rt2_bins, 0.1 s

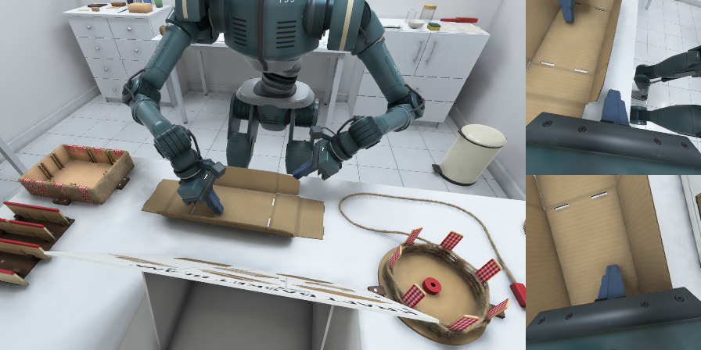R 495 -32 17, 0 37 -93, 100 1 1, 0. L 348 153 44, 3 -67 -74, -100 -3 -1, 0. Base. Camera 883 182 527, -71 -17 -68, -23 97 0

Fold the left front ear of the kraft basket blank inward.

0 128 128 128 128 128 128 255 128 128 128 128 128 128 255 128 128 128
